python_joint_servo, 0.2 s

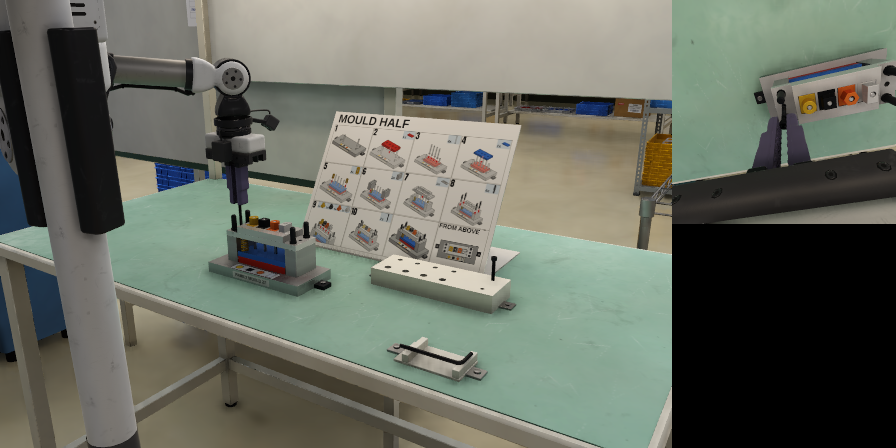R joints -64 99 93 112 83 83 -37, 696 65 140, 0 0 -100, -18 -98 0, 9. Torso joints 662. Base. Camera -283 -599 452, 86 41 -30, 42 -91 -2
arm.servo_j([-1.122, 1.734, 1.626, 1.960, 1.442, 1.454, -0.643])
arm.gripper.move(0.009)
torso.move(0.662)
base.move(0.000, 0.000, 0.000)

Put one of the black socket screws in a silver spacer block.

arm.servo_j([-1.122, 1.732, 1.628, 1.961, 1.446, 1.451, -0.644])
arm.gripper.move(0.000)
